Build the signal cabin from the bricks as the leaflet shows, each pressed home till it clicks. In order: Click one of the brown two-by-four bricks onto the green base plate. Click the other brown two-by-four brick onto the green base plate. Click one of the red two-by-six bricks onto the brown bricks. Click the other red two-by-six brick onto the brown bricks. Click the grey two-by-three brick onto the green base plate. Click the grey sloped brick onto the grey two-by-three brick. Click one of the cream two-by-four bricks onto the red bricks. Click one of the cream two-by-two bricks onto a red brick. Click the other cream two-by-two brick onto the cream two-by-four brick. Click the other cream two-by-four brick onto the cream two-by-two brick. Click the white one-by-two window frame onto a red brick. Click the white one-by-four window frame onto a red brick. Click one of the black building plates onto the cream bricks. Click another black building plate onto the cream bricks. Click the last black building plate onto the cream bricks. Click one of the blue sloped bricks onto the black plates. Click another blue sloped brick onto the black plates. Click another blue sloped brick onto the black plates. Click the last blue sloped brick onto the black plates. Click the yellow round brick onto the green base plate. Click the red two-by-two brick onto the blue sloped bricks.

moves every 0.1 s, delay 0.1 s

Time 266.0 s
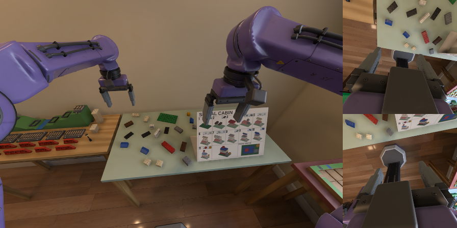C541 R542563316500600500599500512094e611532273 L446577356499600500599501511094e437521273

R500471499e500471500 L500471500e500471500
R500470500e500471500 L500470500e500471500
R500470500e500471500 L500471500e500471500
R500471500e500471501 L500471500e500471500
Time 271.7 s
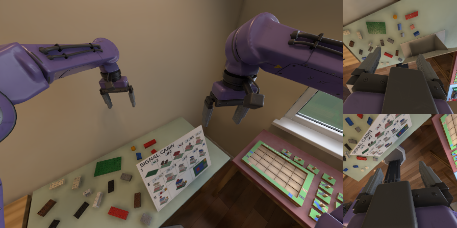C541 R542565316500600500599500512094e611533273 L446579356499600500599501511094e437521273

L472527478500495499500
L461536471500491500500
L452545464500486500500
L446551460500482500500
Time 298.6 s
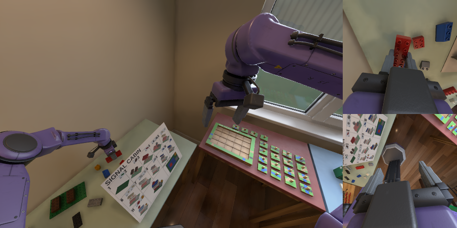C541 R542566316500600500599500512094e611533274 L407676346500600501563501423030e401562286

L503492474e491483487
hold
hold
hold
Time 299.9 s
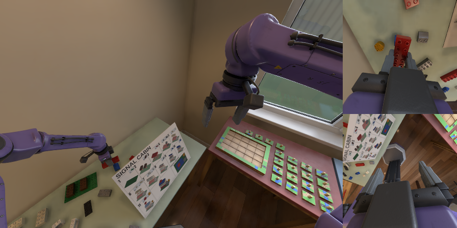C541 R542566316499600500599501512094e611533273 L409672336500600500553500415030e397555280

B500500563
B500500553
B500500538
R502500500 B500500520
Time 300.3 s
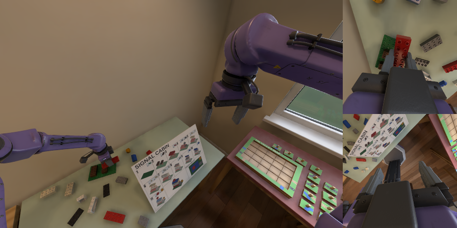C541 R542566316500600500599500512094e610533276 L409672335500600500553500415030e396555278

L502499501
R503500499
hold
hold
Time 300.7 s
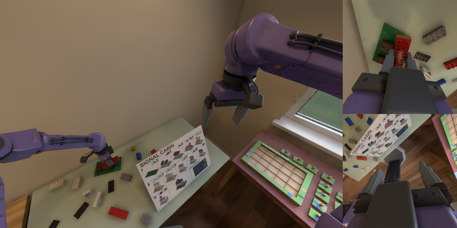C541 R542566316500600500599500512094e611533274 L409672336500600500553500415030e397555280

hold
R499500500
hold
hold
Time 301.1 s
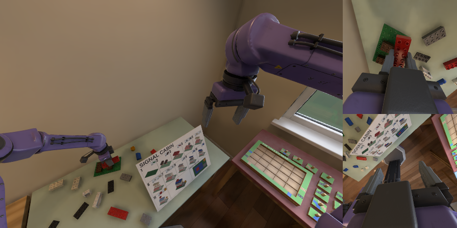C541 R542566316500600500599500512094e611533274 L409672336500600500553500415030e397555280

L499500501500501500500
L490499504500504500500
L479501508500509500500
L466509512500515500500
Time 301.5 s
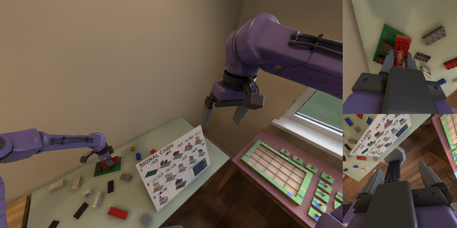C541 R542566316500600500599500512094e611533274 L408672336500600500552500414030e397555280

L458519514500520500500
L460525511500520500500
L467525508501517500500
L479518504
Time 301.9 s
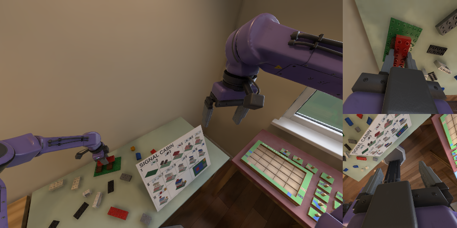C541 R542566316500600500599500512094e611533274 L397676340500600499536499407030e393564279

hold
hold
hold
L499500500
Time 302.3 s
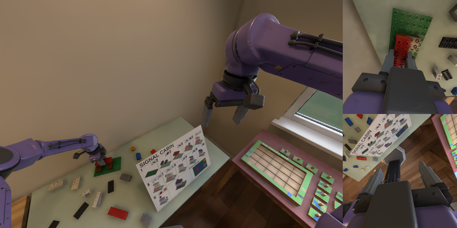C541 R542566316500600500599500512094e611533274 L392681341500600500527500404030e392569279

hold
hold
L500503501
L500505501
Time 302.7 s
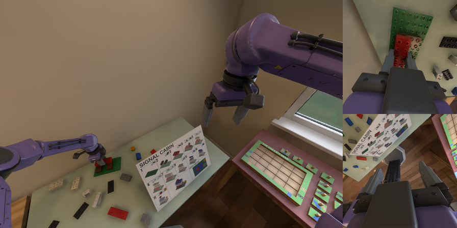C541 R542566316500600500599500512094e611533273 L392681341500600500527500404030e391569279

L500507501
L500507501500501500500
hold
hold
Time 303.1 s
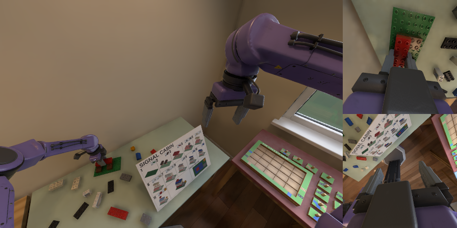C541 R542566316500600500599500512094e611533273 L392683341500600500527500404030e392570280

L500501500500500500500
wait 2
L500505500
L500508500
L500512500
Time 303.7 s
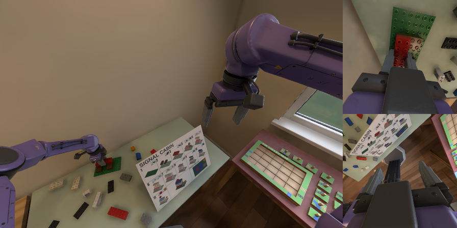C541 R542566316500600500599500512094e611533274 L392683341500600500526500404030e392571280

L500516500
L500516500
hold
L500509500
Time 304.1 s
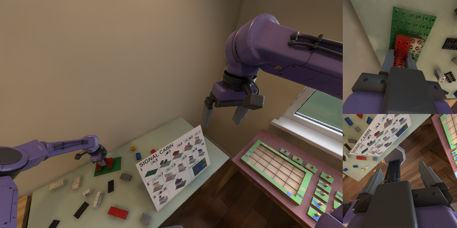C541 R542566316499600500599501512094e611533275 L391684342500600501526501404031e392572282

L500505500
L500503500
L500502500
hold
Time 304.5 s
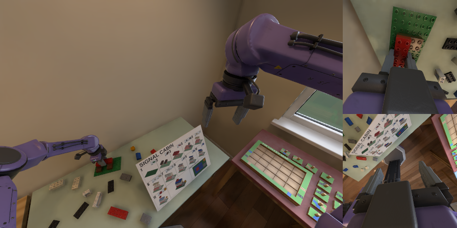C541 R542566316500600500599500512094e611533274 L392684342500600501527501404030e392571281

hold
hold
L500500500500500500500
hold
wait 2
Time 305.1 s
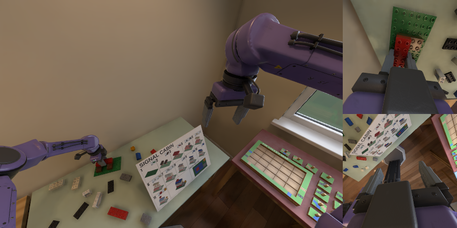C541 R542566316500600500599500512094e611533274 L392684341500600500527501404030e392571281

L500500500500500500540
L500500500500500500540
L500500500500500500540
L500500500500500500523
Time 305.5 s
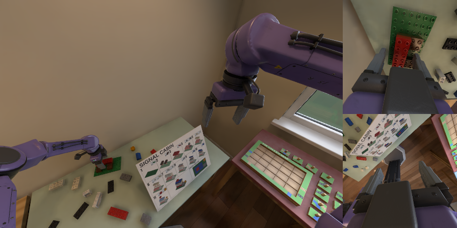C541 R542566316500600500599500512094e611533274 L392684341500600500527501404073e392571281

hold
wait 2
L501493499
L502484497
L512476487499495500500
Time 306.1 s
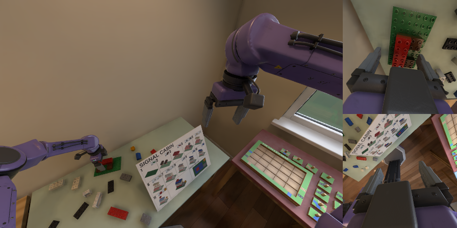C541 R542566316500600500599500512094e611533273 L392684341500600500527501404094e392571280

L525474474499488500500
L540473459499479499500
L550474449500472499500
L554479441500466500500
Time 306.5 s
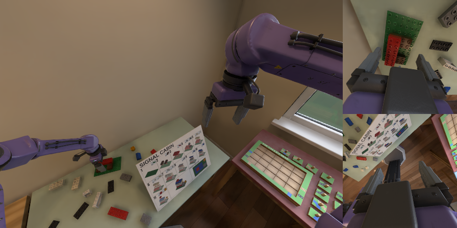C541 R542566316500600500599500512094e612533273 L398676335500600500536500407094e392560278

L555487436499463500500e538447503
L551500431499460500500e551456512
L547512428499459500500e566469522
L543519426499460499500e583481530
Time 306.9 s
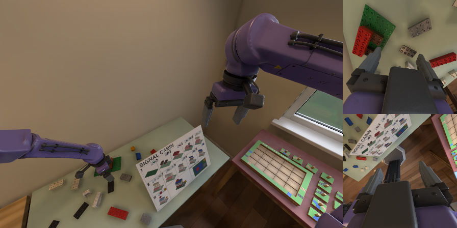C541 R542566316500600500599500512094e611533274 L415671317500600501567501426094e402543278

L539521425499462499500e595495532
L534519428499466500500e593506528
L530517434499471500500e584516522
L525514446500479500500e566519515
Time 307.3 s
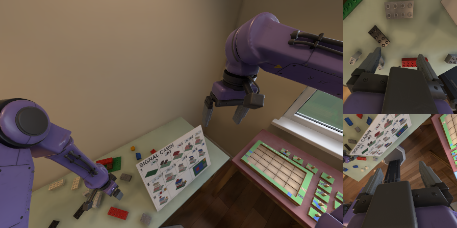C541 R542565316500600500599500512094e611533273 L428677294500600500591500460094e430539288

L518511458
L511507473
L506504485500498500500
hold
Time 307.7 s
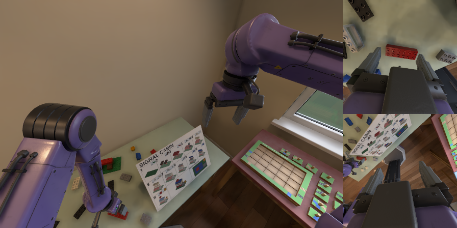C541 R542566316500600500599500512094e611533274 L435682279500600500597500477094e448545292

hold
hold
hold
L500506499
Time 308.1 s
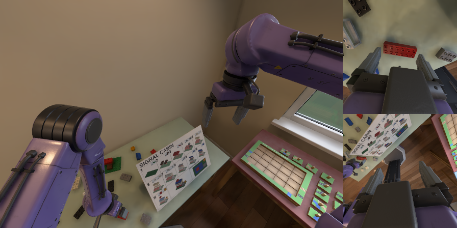C541 R542566316500600500599500512094e611533274 L435682278500600500597500478094e450546292

L500512498
L500515498e498517507
L500514499
L500510500
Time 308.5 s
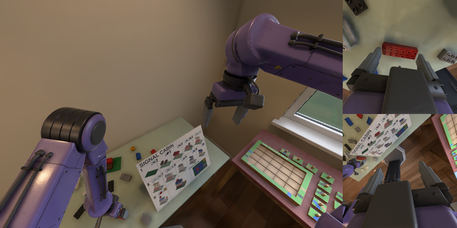C541 R542566316500600500599500512094e611533274 L435685277500600500597500478094e450549293

hold
hold
hold
hold
L500500500500500500460
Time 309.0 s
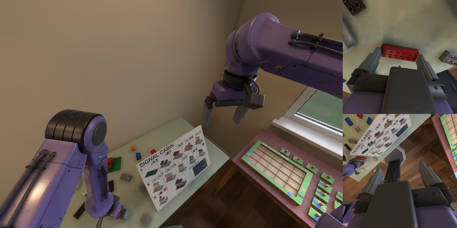C541 R542565316500600500599500512094e611533274 L436687277500600500597500478094e450551294

L500500500500500500460
L500500500500500500460
L500500500500500500490
L499495502500500500490
L496487506500500500490
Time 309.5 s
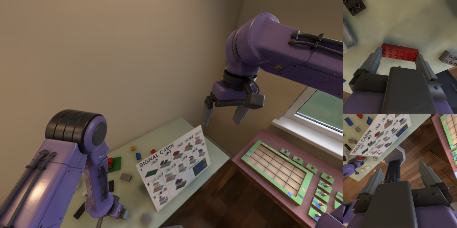C541 R542565316500600500599500512094e611533273 L436687277500600500597500478089e450551294

L490479517500498500500
L481473531500494500500
L472470546500489500500
L464468559500485499500
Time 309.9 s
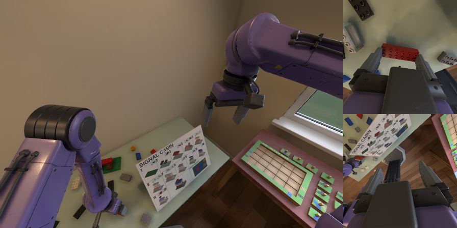C541 R542566316500600500599500512094e611533273 L433682282500600500598500479089e443544292

L457471566500481499500
L452478570500479500500
L448487570500478500500
L445495570500478500500
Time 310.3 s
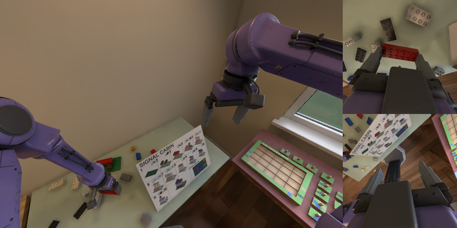C541 R542565316500600500599500512094e612533274 L421673301500600500600500497089e420536283

L445501566500480500500
L447504561500483501500
L454505551500487501500
L463504540
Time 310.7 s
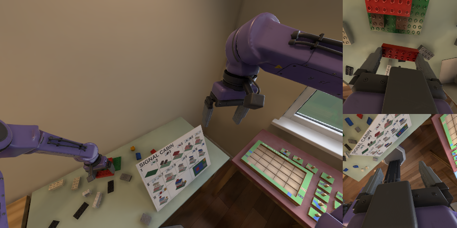C541 R542565316500600500599500512094e611533273 L404672322500600499598500520089e406544281

L475503527
L486502516
hold
L498500503501500500500
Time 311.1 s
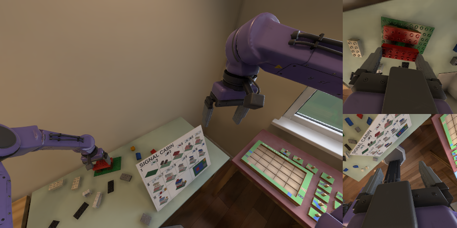C541 R542565316500600500599500512094e611533273 L395673332500600499597500526089e402551283

hold
hold
hold
L501506500
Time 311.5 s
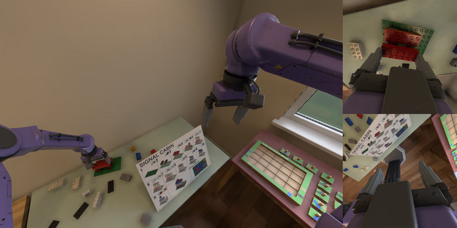C541 R542565316500600500599500512094e611533273 L394673333500600500596500526089e402552283

L501512500
L501516500
L501515500
L500511501
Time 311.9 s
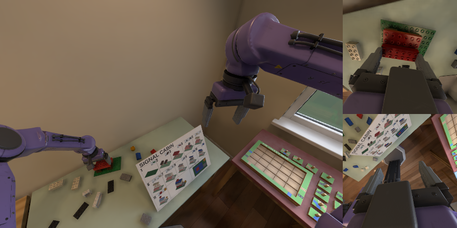C541 R542565316500600500599500512094e611533273 L394677333500600500597500526089e402554284

L500507501
L500505501
L500504500
hold
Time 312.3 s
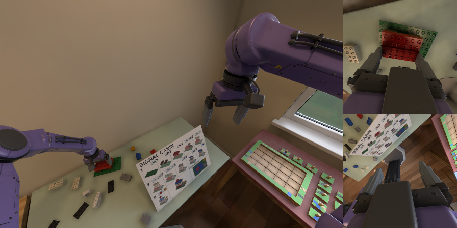C541 R542565316500600500599500512094e611533274 L394679334500600500597500526089e402556285

hold
L499502500
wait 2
L499501500
L498500500
L498501500
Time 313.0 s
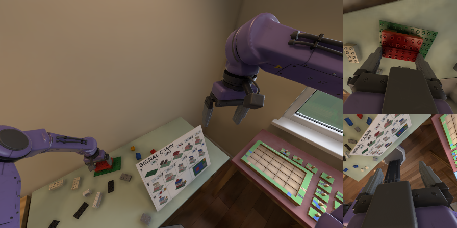C541 R542566316500600500599500512094e611533274 L394680334500600500597500526089e402557285

L499502500
hold
hold
hold
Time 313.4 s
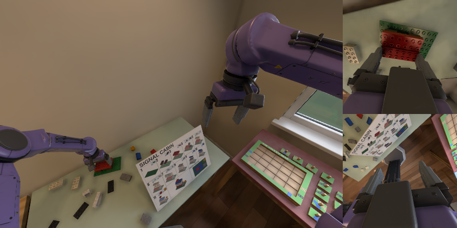C541 R542565316500600500599500512094e611533274 L394680334500600500597500526089e402557285

hold
L500505500
L500509500
L500513500
L500517500
L500517500
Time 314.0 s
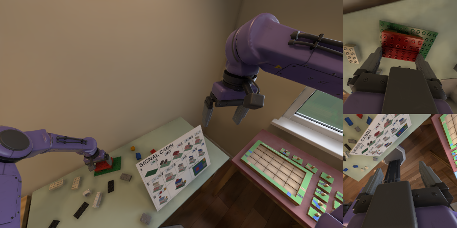C541 R542565316499600500599501512094e611533274 L393680335499600501597500526089e402558286

L500514500
L500509500
L500505500
L500502500
L500500500
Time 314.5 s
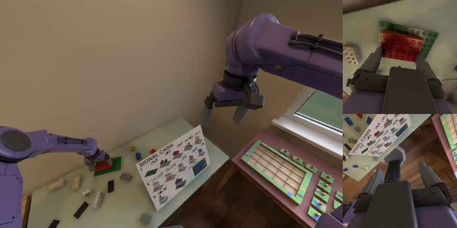C541 R542566316499600500599501512094e611533274 L394681335500600501597500526089e402558286

hold
hold
hold
hold
L500500500500500500510
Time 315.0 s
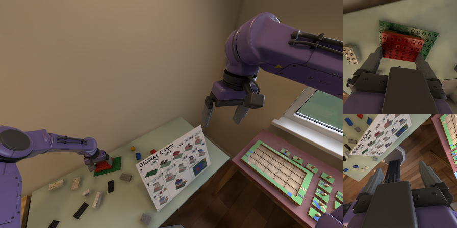C541 R542565316500600500599500512094e611533273 L394681334500600500597500526089e402558285

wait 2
L500500500
L503496498
L510489495
L512486494
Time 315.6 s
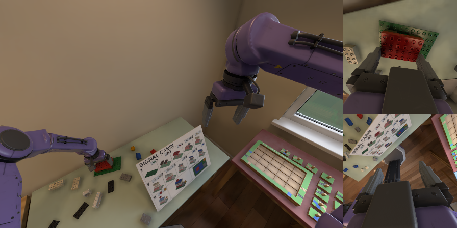C541 R542565316500600500599500512094e611533273 L394681334500600500597500526094e403557285

L510489495
hold
hold
hold
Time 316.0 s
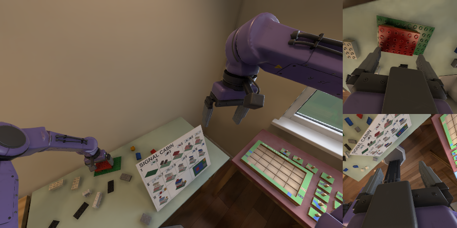C541 R542565316500600500599500512094e611533274 L397677332500600500597500526094e404553285

hold
hold
hold
Le509498505
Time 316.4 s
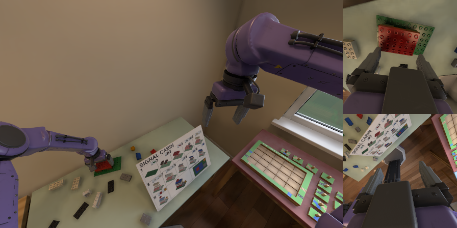C541 R542565316500600500599500512094e611533273 L397677332500600500597500526094e404553285

Le518496509
L500500500e525496513
Le527497513
Le528498513
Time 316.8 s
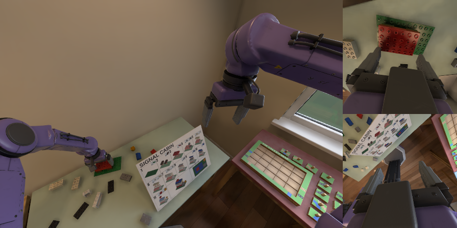C541 R542566316500600500599500512094e611533274 L398677332500600500597500526094e408552287

L500499500500500500500e529499512
L507496496500500500460e529494509
L523489485500498500460e531482503
L542483471500494500473
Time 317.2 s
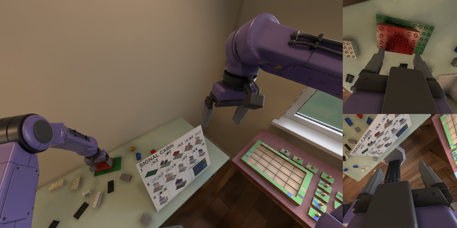C541 R542566316500600500599500512094e611533274 L398677332500600500597500526077e417552291

L555481455500487500500
L562483443500480500500
L562489435500474500500
L559495430499470500500
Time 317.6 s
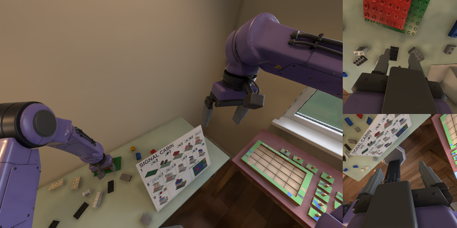C541 R542566316500600500599500512094e611533274 L415671318500600501592500540050e427541289

L557502427499468500500
L556506426499466499500
L557510427499466499500
L560513430499467500500
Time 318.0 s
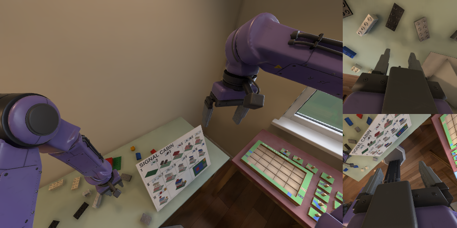C541 R542566316500600500599500512094e611533273 L433672296500600500573500568050e436534285

L564515435499468500500
L568517444499472500500
L569517458500477500500
L566517472500484500500e522536520
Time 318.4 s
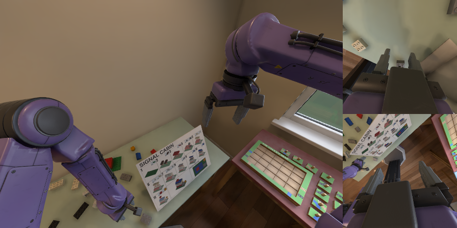C541 R542565316500600500599500512094e611533274 L453677277500600500546500589050e437539289

L556515485500490499500e526530514
L542512493e522521509
L525507497500498499500e515512504
hold
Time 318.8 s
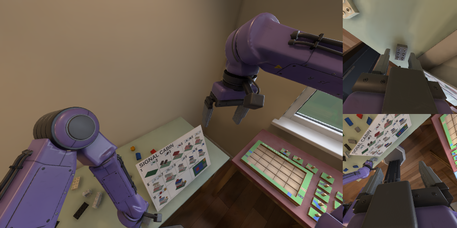C541 R542566316500600500599500512094e611533273 L470682272500600500536500593050e445549294

hold
hold
hold
hold
L501510501500500500494
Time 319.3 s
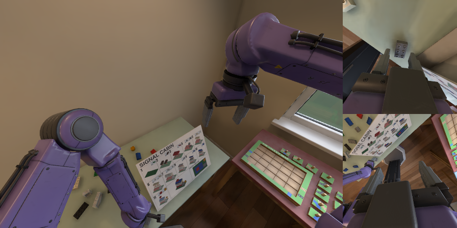C541 R542565316500600500599500512094e611533273 L472682271500600500536500593050e447550294

L501518502
L501524502
L500522502
L499515500
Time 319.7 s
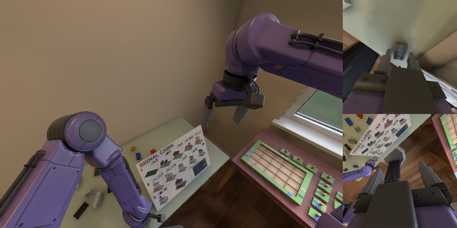C541 R542565316500600500599500512094e611533274 L472686272500600500536500593044e447555296

hold
L500503500
hold
hold
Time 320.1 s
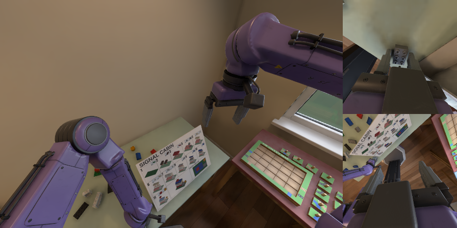C541 R542565316500600500599500512094e611533273 L472690272500600500536500593044e447559297

hold
L500500500500500500460
L500500500500500500460
L500500500500500500469
